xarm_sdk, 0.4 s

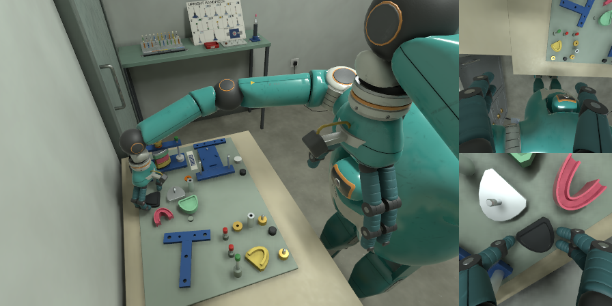R 657 -280 26, -1 0 -100, 62 79 0, 64, tips 0 -41 141, 12 40 142, -12 40 142. L 342 146 406, 0 0 -100, 0 -100 0, 126, tips 0 75 145, 12 -74 147, -12 -74 147. Base. Camera 565 336 707, -21 -72 -66, -95 30 -2
right.set_servo_cartesian([656.9, -280.4, 25.7, 180.0, -0.4, 141.9])
right.set_gripper_position(434)
right.move_thumb(0.0, -41.2, 141.4)
right.move_index(11.5, 40.3, 142.3)
right.move_middle(-11.5, 40.3, 142.3)
left.set_servo_cartesian([342.5, 145.7, 405.8, 179.9, 0.0, 0.1])
left.set_gripper_position(850)
left.move_thumb(0.0, 75.1, 145.4)
left.move_index(11.5, -74.0, 146.6)
left.move_middle(-11.5, -74.0, 146.5)
base.move(0.0, 0.0, 0.0)

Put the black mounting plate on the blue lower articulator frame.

right.set_servo_cartesian([656.9, -280.4, 16.7, 179.9, -0.3, 142.0])
right.set_gripper_position(439)
right.move_thumb(0.0, -41.4, 141.4)
right.move_index(11.5, 41.0, 142.6)
right.move_middle(-11.5, 41.0, 142.6)
left.set_servo_cartesian([342.3, 145.8, 405.9, 179.9, -0.1, 0.1])
base.move(-0.1, 0.0, 0.0)
